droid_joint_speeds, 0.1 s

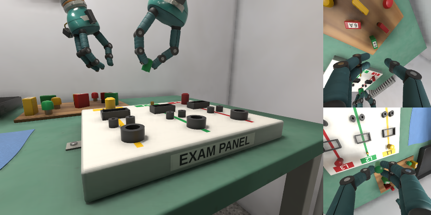R joints 157 28 -118 68 -23 63 106, 522 136 139, -10 35 -93, -53 77 34, 10, tips 0 -13 146, 12 15 147, -12 14 147. L joints 100 85 -46 88 -77 87 19, 599 312 143, 24 -31 -92, 94 -15 30, 32, tips 0 26 146, 12 -24 147, -12 -24 147. Torso joints 327. Base. Head 14 12. Camera 178 23 102, 95 24 -20, 25 -97 0

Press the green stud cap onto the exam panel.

[0.06, -0.20, -0.04, -0.07, -0.20, 0.18, 0.07, 1.00, 0.000, 0.000, 0.000, 0.000, 0.000, 0.000, 0.000, 0.000, 0.000, 0.31, -0.33, -0.24, -0.31, -0.33, 0.46, 0.40, 0.74, 0.000, 0.000, 0.000, 0.000, 0.000, 0.000, 0.000, 0.000, 0.000, 0.001, 0.000, 0.000, 0.00, 0.00, 0.00]
